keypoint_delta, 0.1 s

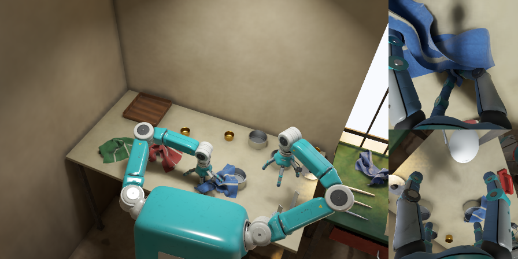R 377 1250 987, 0 100 0, -96 0 28, 126, tips 0 -73 123, 72 0 123, 0 72 123, -72 0 123. L 46 1446 1088, 1 100 0, -25 0 -97, 3, tips 0 16 123, 96 0 108, 0 0 125, -96 0 108. Base. Camera 1460, 0 71 71, 100 0 0

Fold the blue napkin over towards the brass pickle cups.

R500500500 L500505500500500503497500494t500476485i498500502m500527469r502500501
